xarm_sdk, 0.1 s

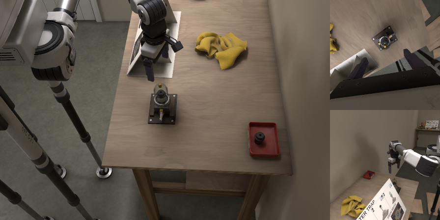R 543 74 1050, -1 -1 -100, -39 -92 1, 101. Base. Camera 640 -677 1880, -7 57 -82, 100 3 -7
arm.set_servo_cartesian([543.2, 74.0, 1050.4, 179.3, 0.0, -23.1])
arm.set_gripper_position(778)
base.move(0.0, 0.0, 0.0)

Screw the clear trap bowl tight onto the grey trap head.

finish()
